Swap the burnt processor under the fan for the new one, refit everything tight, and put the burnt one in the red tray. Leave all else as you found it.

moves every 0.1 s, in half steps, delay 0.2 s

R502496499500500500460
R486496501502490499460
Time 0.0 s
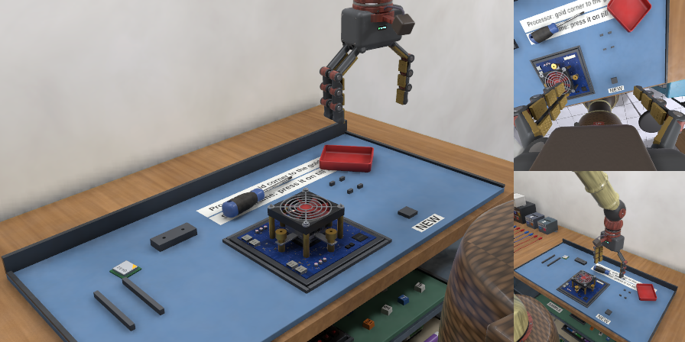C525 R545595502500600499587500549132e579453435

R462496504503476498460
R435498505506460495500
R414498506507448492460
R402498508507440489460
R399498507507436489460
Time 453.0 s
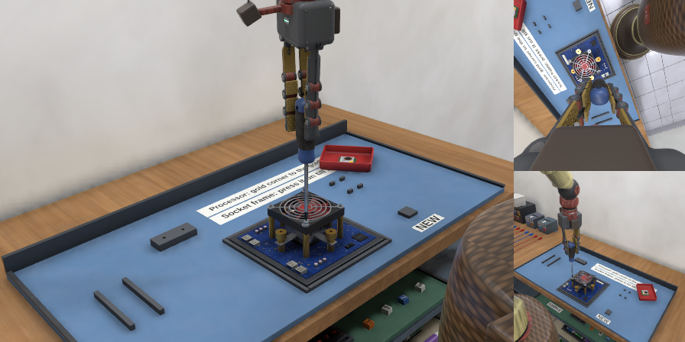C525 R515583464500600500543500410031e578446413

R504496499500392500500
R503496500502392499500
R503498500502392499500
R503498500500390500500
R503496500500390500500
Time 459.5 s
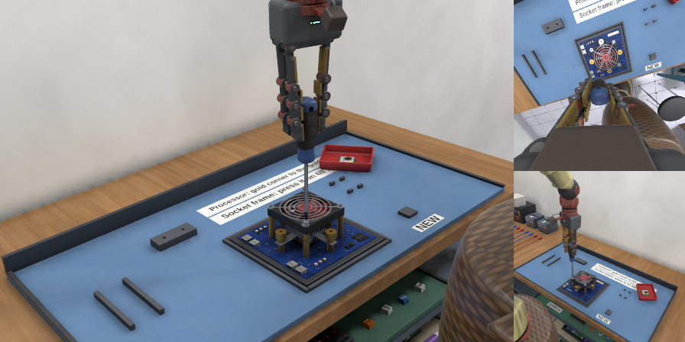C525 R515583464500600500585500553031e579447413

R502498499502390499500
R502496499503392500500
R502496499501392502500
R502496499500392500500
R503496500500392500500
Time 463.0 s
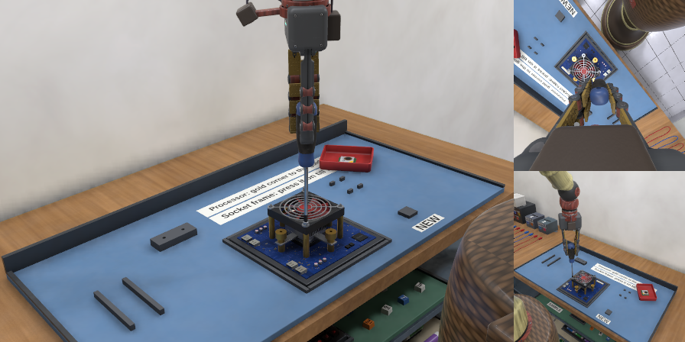C525 R515584464500600500493500400031e578448414

R504500499
hold
hold
R504494499
R503488498500494500500
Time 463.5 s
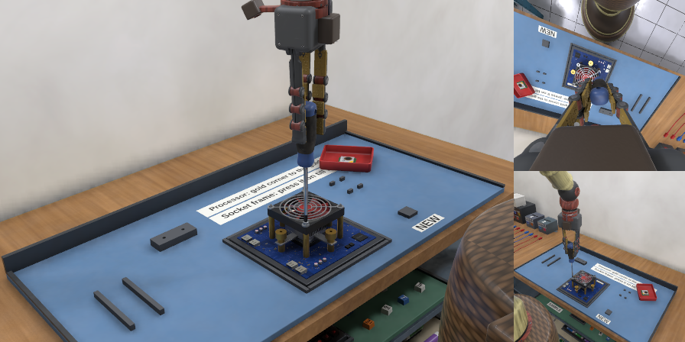C525 R515584464500600500456500410031e578448414

R503486498500458500500
R504490499500416500500
R504496499500396500500
R503498500500392500500
R503496500501392502500
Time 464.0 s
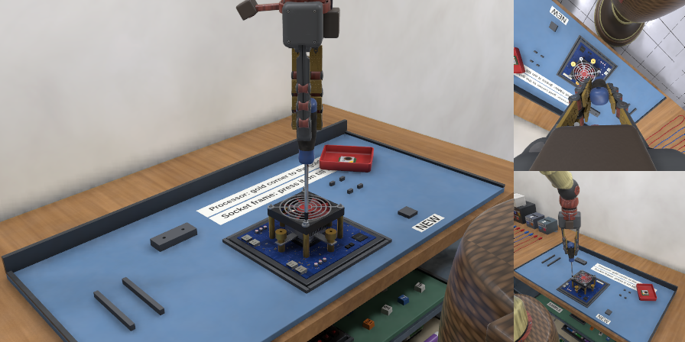C525 R515583464500600500495500400031e579447413

R503496500501392502500
R504496499500392500500
R504496499502392499500
R503496500500392500500
R503496500500392500500
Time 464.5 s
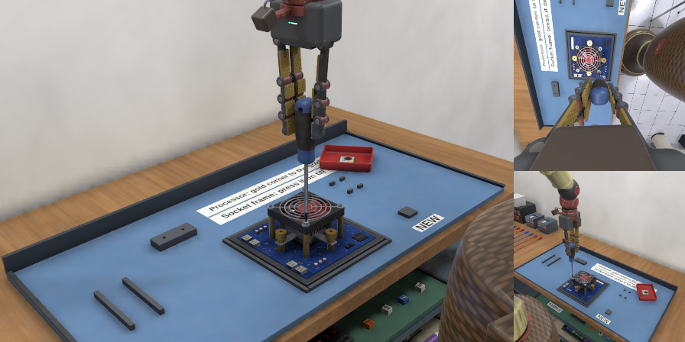C525 R515583464500600500586500449031e579447413

R503496500500392500500
R503496500502392499500
R503496500502390499500
R503498500500390500500
R503498500500392500500
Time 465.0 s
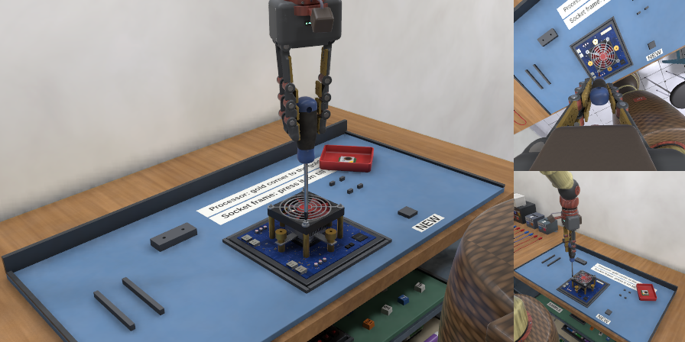C525 R515583464501600500590499544031e579447413

R503496500500392500500
R502496499501392502500
R502496499501392502500
R503496498500392500500
R502496499502392499500
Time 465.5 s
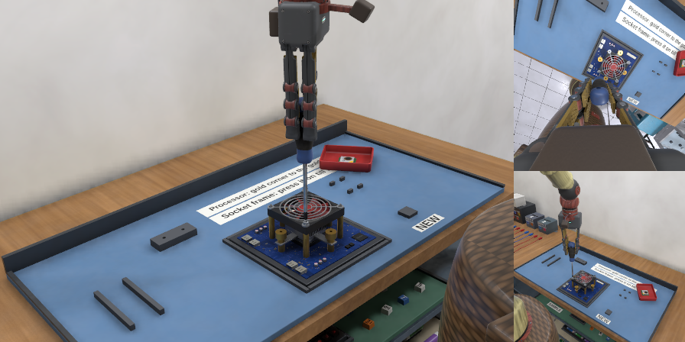C525 R515583465500600500522500598031e579447413

R502496499502392499500
R502496499500390500500
R503496498500390500500
R504498499501400502500
R504504499501436502500
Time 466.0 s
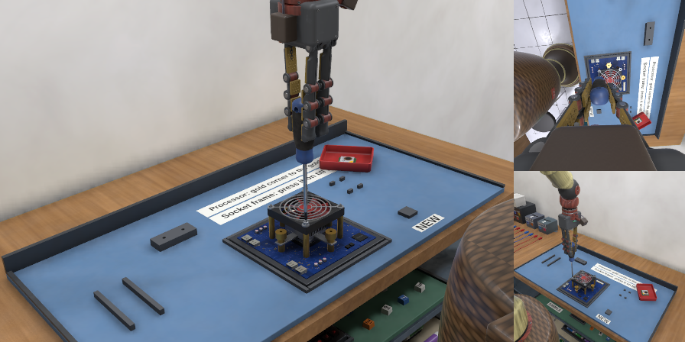C525 R515583464500600500423500564031e579448413

R502510499500482500500
R502508499500540500500
R503500500500584500500
R504500499498606501500
R504500499498610501500
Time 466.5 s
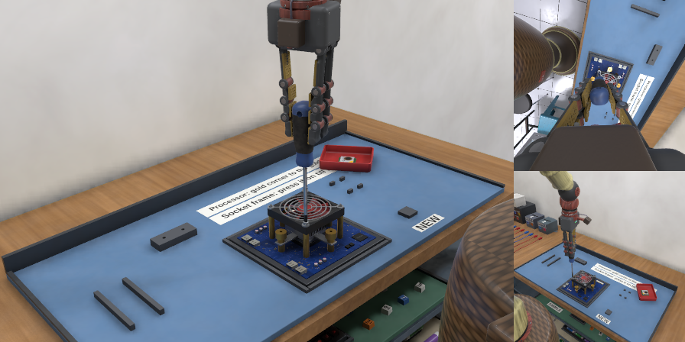C525 R515584464500600500418500558031e578448414

R504500499500610500500
R504500499500610500500
R504500499500610500500
R504500499501610502500
R506500498501612502500
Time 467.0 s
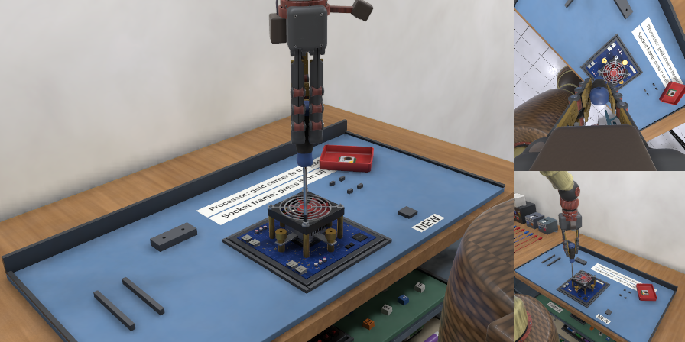C525 R515584465500600500503500600031e578448414

R506500498500612503500
R504500499498610501500
R504500499498610501500
R503500498500610500500
R503500498500610500500
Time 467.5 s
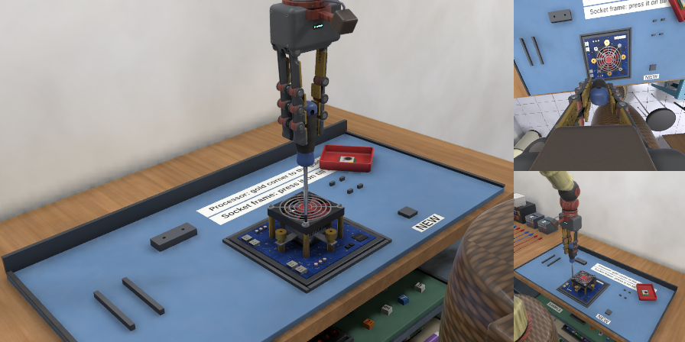C525 R515584465500600500585500552031e578448414

R503500498500610500500
R504500499498612501500
R505500496501612502500
R505500496501610502500
R503500498500610500500
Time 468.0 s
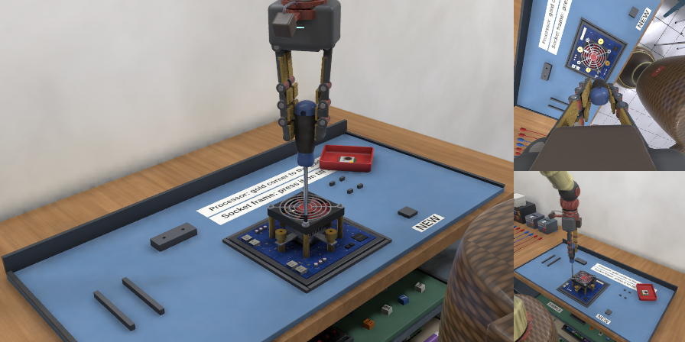C525 R515584465500600500590500457031e578448414

R502500499498610501500
R502500499498610501500
R503500498500612500500
R503500498500612500500
R503500498500604500500
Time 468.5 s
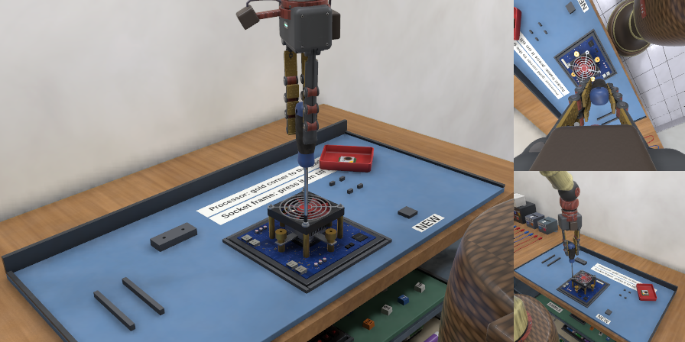C525 R515584464500600500513500401031e578448414

R504500499500566500500
R504500499500526500500
hold
hold
R503494498
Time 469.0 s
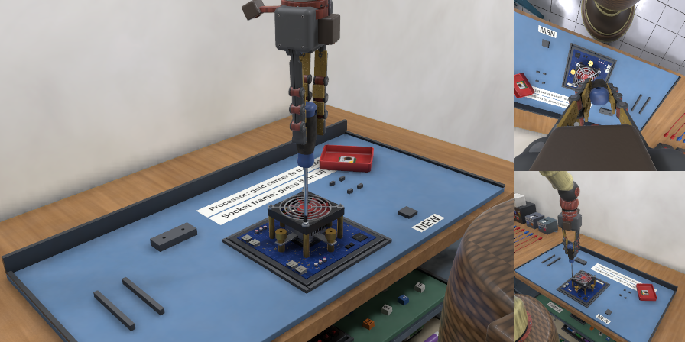C525 R515584464500600500455500410031e578448414

R503488498500494500500
R504486499500456500500
R504492499500416500500
R504496499500396500500
R503496500500392500500
R503496500501392502500
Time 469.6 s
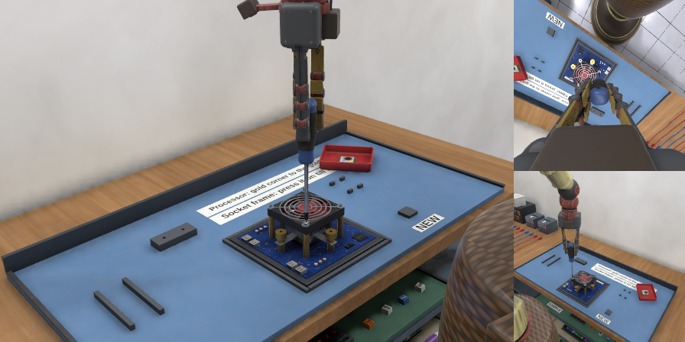C525 R515583464500600500485500401031e579448413

R504496499501392502500
R504496499500392500500
R504496499500392500500
R503498500500392500500
R503498500502392499500
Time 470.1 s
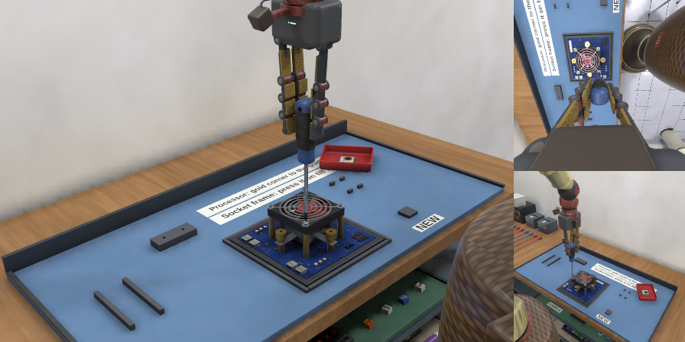C525 R515583464500600500574500433031e579448413

R503496500502392499500
R503496500500392500500
R503496500500392500500
R503496500500392500500
R503496500500390500500
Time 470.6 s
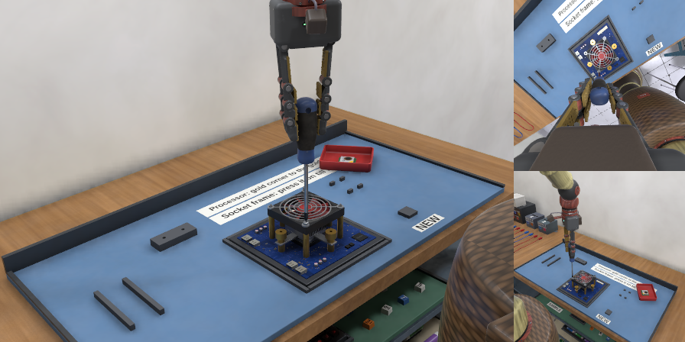C525 R515583464500600500597500525031e579448413

R502496499501390502500
R502496499503392500500
R502496499502392499500
R502498499500392500500
R502498499500392500500
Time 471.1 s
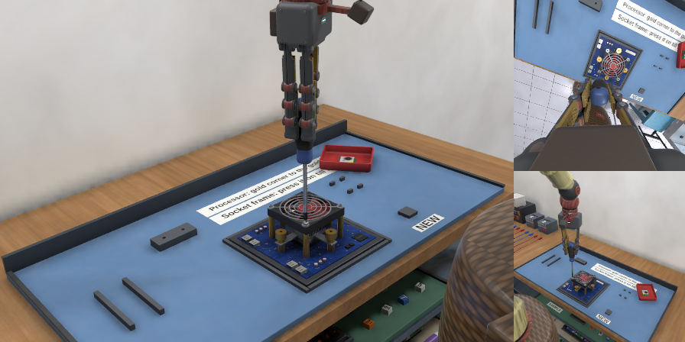C525 R515583465500600500522500598031e579448413

R503496500500392500500
R503496498501390502500
R503496498501392502500
R503498498502400499500
R503502500502436499500
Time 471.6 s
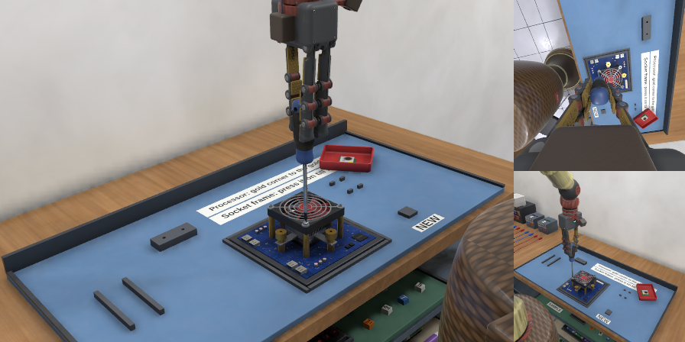C525 R515583465500600500437500578031e579448413

R503508500500482500500
R503506500498540501500
R504502499500584500500
R504500499501604502500
R504500499501610502500
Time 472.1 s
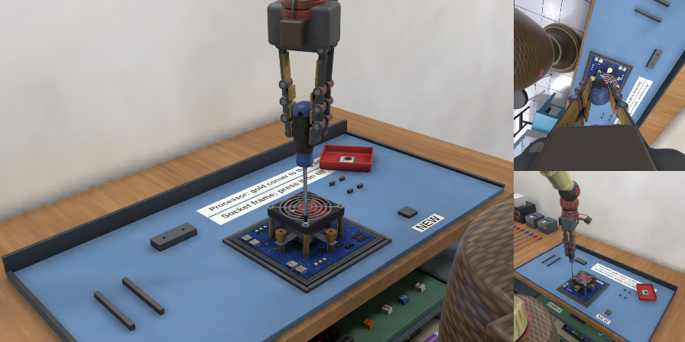C525 R515584465500600500414500551031e578448414

R503500500500610500500
R503500500498610501500
R504500499498610501500
R504500499501610502500
R504500499501610502500
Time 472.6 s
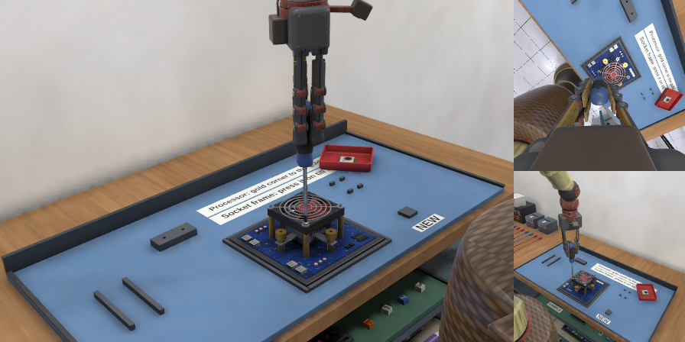C525 R515584465500600500493500600031e578448414

R504500499500610500500
R504500499500612500500e492498506
R504500499500612500500
R503500498501610502500
R505500496501608502500
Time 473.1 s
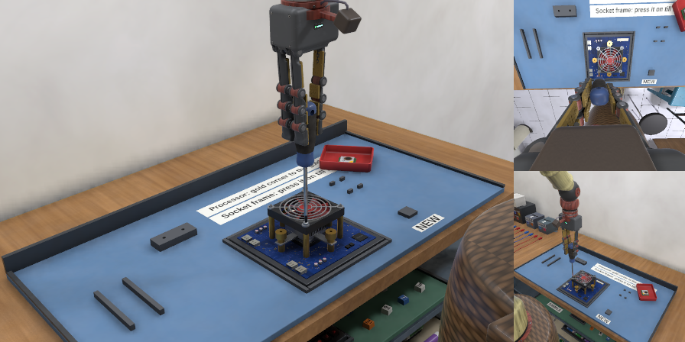C525 R515584465500600500580500560031e578448414

R503500498501610502500
R504500499500610500500
R502500499498610501500
R503500498500610500500
R503500498500610500500
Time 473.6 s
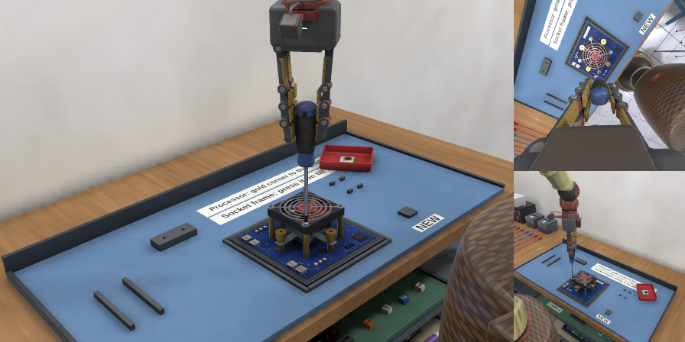C525 R515584464500600500594500466031e578448414

R503500498500610500500
R503500498500610500500
R503500498500608500500
R503500498500608500500
R503500500500602500500
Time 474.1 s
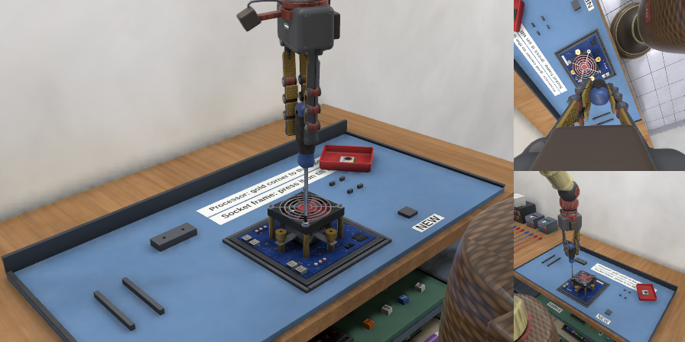C525 R515585464500600500522500402031e578448414

R503500500500566500500
R504500499500526500500
hold
hold
R503494498
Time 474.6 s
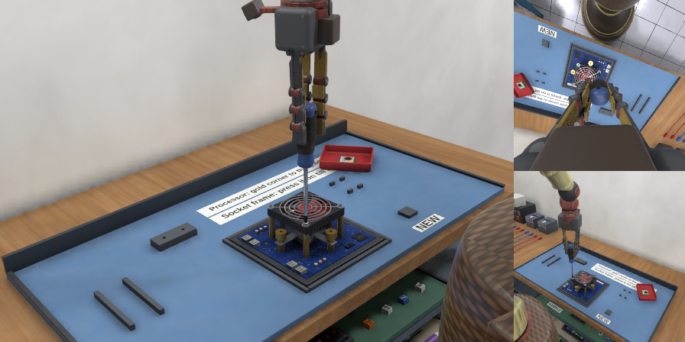C525 R515585464500600500455500410031e578448414

R502488499500494500500
R503486500500456500500
R504490499500416500500
R504496499500396500500
R504498499500392500500
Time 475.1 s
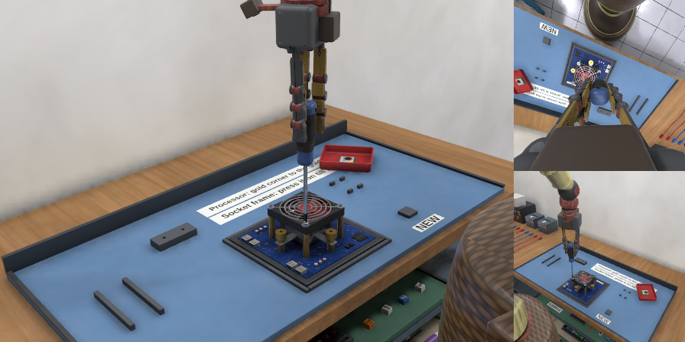C525 R515583464500600500475500403031e579447413

R504496499500392500500
R504496499500392500500
R503496500500392500500
R503496500501392502500
R503496500501392502500
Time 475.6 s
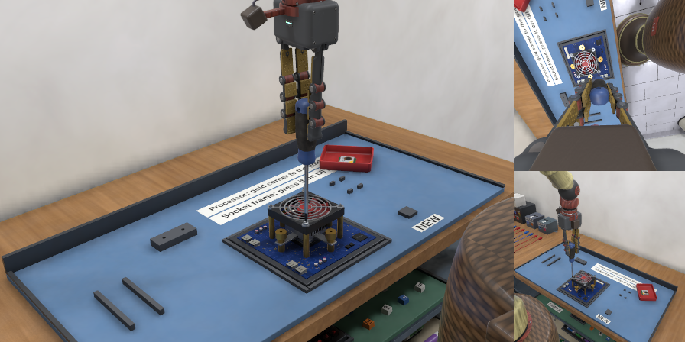C525 R515583464500600500559500420031e579447413

R504496499502390499500
R504496499502390499500
R503496500500392500500
R503498500500392500500
R503498500500392500500
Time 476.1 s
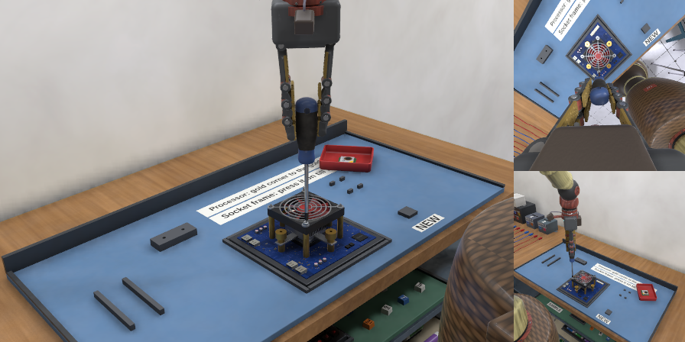C525 R515583464500600500600500506031e579447413

R502496499500392500500
R502496499502392499500
R502496499503392500500
R503496500501392502500
R503496500500390500500
